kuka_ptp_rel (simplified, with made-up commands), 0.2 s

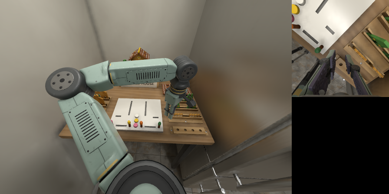R joints -47 110 72 127 63 92 55, 550 -128 102, -1 1 -100, 66 -75 -1, 24. Torso joints 618. Base. Head 0 43. Camera 239 0 503, 73 0 -68, 0 -100 0

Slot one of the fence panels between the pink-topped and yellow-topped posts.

PTP_REL {A1 3.19, A2 -0.35, A3 1.17, A4 -2.34, A5 1.16, A6 0.21, A7 -13.45}
